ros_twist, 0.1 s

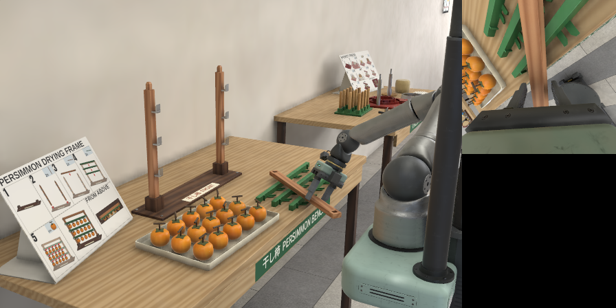R 386 -283 32, 32 42 -85, -52 -67 -52, 50. Base. Camera -226 1328 714, 48 -83 -29, -86 -50 0

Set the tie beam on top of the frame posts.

twist: {linear: {x: -0.002, y: 0.001, z: 0.001}, angular: {x: 0.53, y: -0.44, z: -0.01}}
gripper: {position: 0.050}
cmd_vel: {linear: {x: 0.000, y: 0.000}, angular: {z: 0.00}}
